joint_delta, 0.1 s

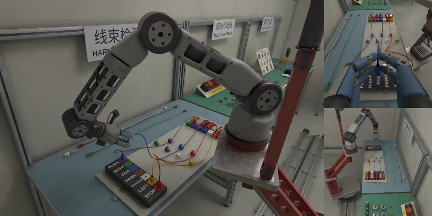R joints -34 55 88 -27 84 -111, 630 164 1022, -28 -74 -62, -94 35 1, 0, tips 19 -7 145, 18 6 146, -18 12 147, -18 -14 147. Torso joints 566. Base. Camera 236 792 1527, 33 -84 -44, -93 -38 3

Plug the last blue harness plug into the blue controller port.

R484639381467623518501t500503499i500497499m500493498r500506498 B500500500
